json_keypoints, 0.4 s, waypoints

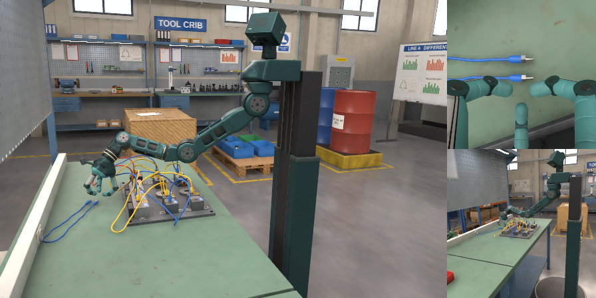R 714 -67 890, 23 -3 -97, -76 -63 -16, 27, tips 0 -22 136, 19 11 136, -19 11 136. Base. Camera 569 1319 1414, -25 -94 -24, -97 26 2
{"arm": {"points": [686.3, -63.5, 1006.5, 731.7, -52.1, 893.5, 695.9, -81.4, 885.9], "thumb": [0.0, -21.8, 136.3], "index": [18.8, 10.9, 136.1], "middle": [-18.9, 10.9, 136.3]}, "base": [0.0, 0.0, 0.000]}

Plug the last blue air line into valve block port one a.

{"arm": {"points": [707.4, -64.0, 977.6, 751.3, -52.7, 864.0, 713.8, -80.8, 856.6], "thumb": [0.0, -22.1, 136.4], "index": [18.9, 11.3, 136.1], "middle": [-19.0, 11.4, 136.3]}, "base": [0.0, 0.0, -0.001]}
